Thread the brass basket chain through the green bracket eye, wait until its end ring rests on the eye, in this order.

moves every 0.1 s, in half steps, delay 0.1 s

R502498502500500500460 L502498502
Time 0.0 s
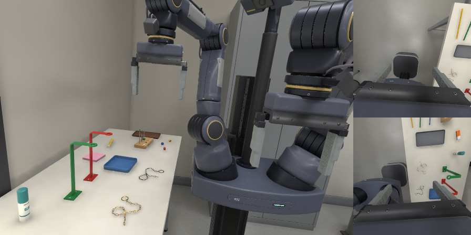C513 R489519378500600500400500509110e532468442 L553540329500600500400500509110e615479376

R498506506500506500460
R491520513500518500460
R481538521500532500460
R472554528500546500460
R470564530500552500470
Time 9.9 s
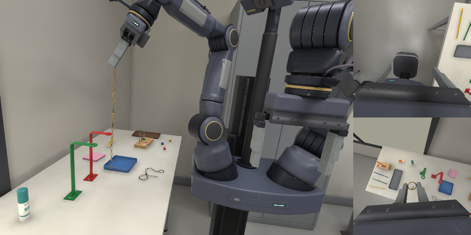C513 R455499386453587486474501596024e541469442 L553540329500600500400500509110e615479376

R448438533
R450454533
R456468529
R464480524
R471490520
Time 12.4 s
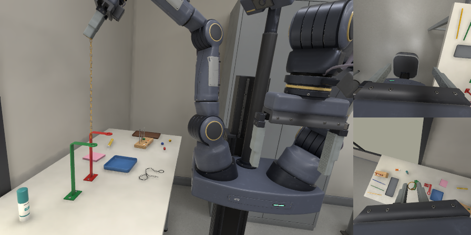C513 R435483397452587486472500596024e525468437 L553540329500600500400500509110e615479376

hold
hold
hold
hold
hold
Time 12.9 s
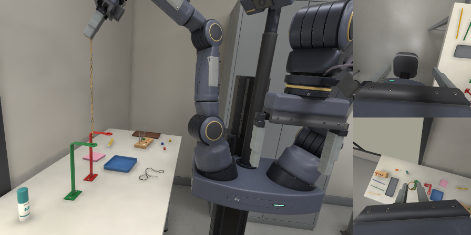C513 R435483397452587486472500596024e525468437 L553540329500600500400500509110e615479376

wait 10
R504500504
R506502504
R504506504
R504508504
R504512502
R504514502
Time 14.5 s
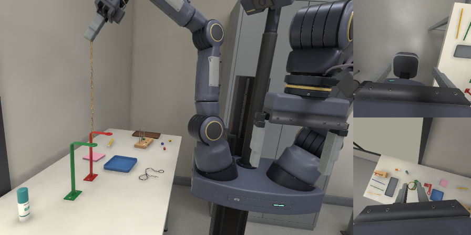C513 R435485398452587486472500596024e526468438 L553540329500600500400500509110e615479376

R504518502
R504520504
R504520504
R504520504
R504516502
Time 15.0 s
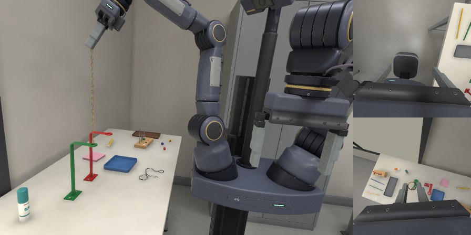C513 R435491398452587486472500596024e529468439 L553540329500600500400500509110e615479376

R502510502
R502504502
hold
hold
hold
R504544502
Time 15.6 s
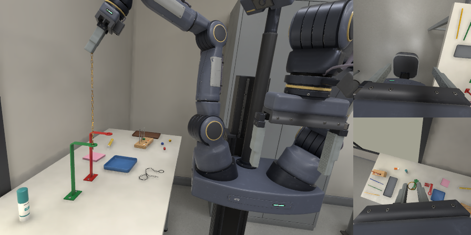C513 R435493398452587486472500596024e530468439 L553540329500600500400500509110e615479376

R504590502
R504612502500500500500e524500501
R504610502
R502604502
R502602502
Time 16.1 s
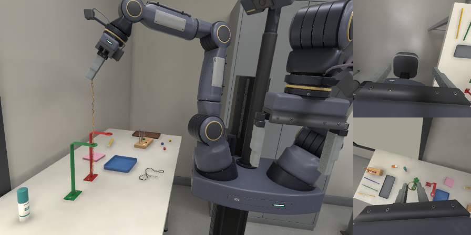C513 R435515398452587486472500596024e534468440 L553540329500600500400500509110e615479376

R504596504
R504586504
R504582502
R502574502
R502568502
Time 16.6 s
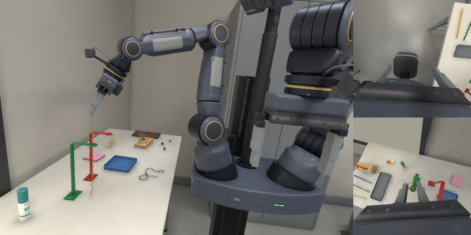C513 R435541398452587486472500596024e531468439 L553540329500600500400500509110e615479376

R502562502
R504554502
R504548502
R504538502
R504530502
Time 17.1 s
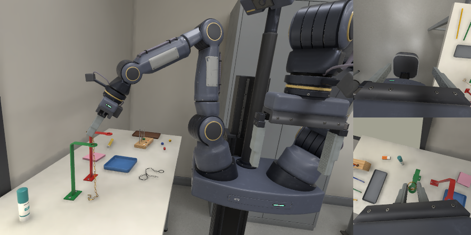C513 R435557398452587486472500596024e525468436 L553540329500600500400500509110e615479376

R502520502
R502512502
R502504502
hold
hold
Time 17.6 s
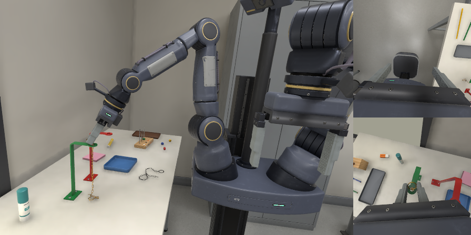C513 R435563398452587486472500596024e522468434 L553540329500600500400500509110e615479376

hold
hold
hold
hold
hold
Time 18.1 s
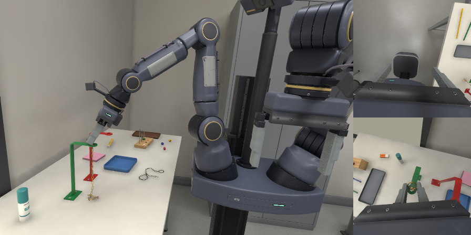C513 R435563398452587486472500596024e522468434 L553540329500600500400500509110e615479376

R504498502500500500526
hold
hold
R502498502
hold
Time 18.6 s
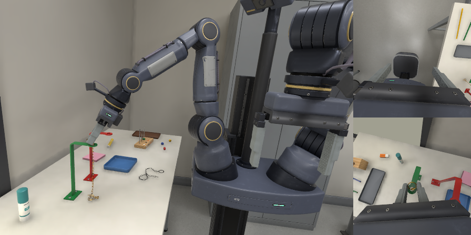C513 R435563398452587486472500596024e522468434 L553540329500600500400500509110e615479376

hold
hold
hold
hold
R510492505
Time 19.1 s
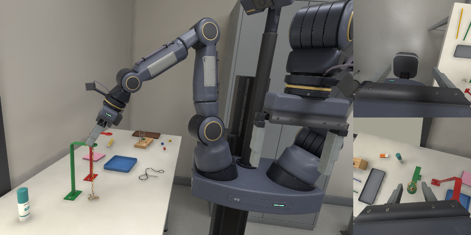C513 R435563398452587486472500596050e522468434 L553540329500600500400500509110e615479376

R518482507
R529468510
R541456513
R553446517
R559440520e584508527
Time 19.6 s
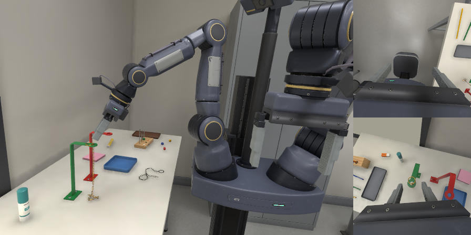C513 R441557400452587486472500596050e531468438 L553540329500600500400500509110e615479376

R561436520
R557440520
R547452515
R533466510
R518482505
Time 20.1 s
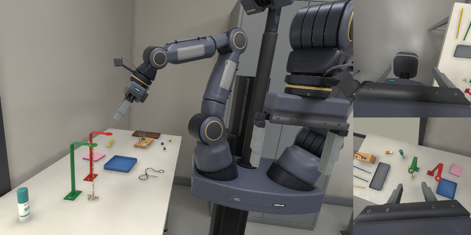C513 R455542404452587486472500596050e551471445 L553540329500600500400500509110e615479376

hold
R502498502
hold
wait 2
R500500502
hold
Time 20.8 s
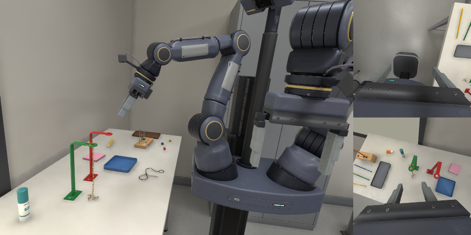C513 R457540404452587486472500596050e554472447 L553540329500600500400500509110e615479376

hold
hold
hold
hold
hold
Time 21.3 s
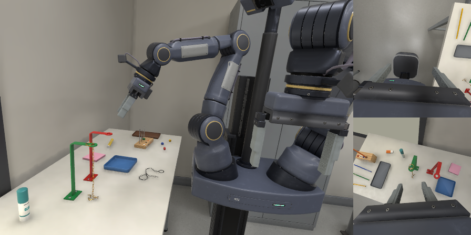C513 R457540404452587486472500596050e554472446 L553540329500600500400500509110e615479376

hold
hold
hold
hold
hold
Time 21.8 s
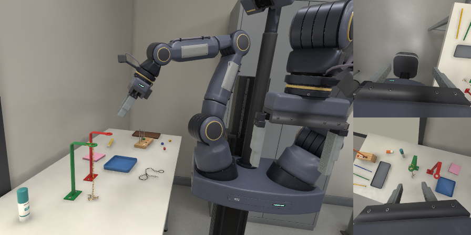C513 R457540404452587486472500596050e554472446 L553540329500600500400500509110e615479376

hold
hold
hold
hold
hold
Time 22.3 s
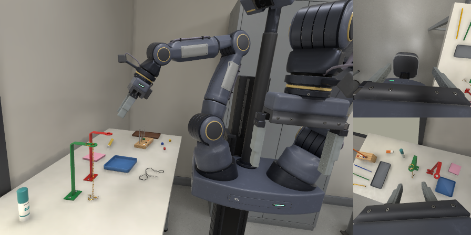C513 R457540404452587486472500596050e554472446 L553540329500600500400500509110e615479376

done
